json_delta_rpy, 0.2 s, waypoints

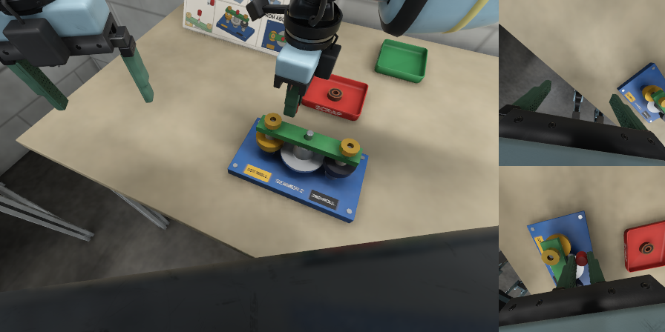R 488 -124 115, 1 -1 -100, 85 -53 1, 21. L 469 165 185, 0 0 -100, 0 -100 0, 110. Camera 201 -8 408, 50 -6 -86, -13 -99 0

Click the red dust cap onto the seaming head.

{"right": {"position": {"x": -62.4, "y": -14.4, "z": 40.0}, "rotation": {"roll": -0.4, "pitch": 0.6, "yaw": 0.0}, "grip": 0.09}, "left": {"position": {"x": 0.1, "y": 0.1, "z": -0.1}, "rotation": {"roll": 0.0, "pitch": 0.0, "yaw": -0.2}}}
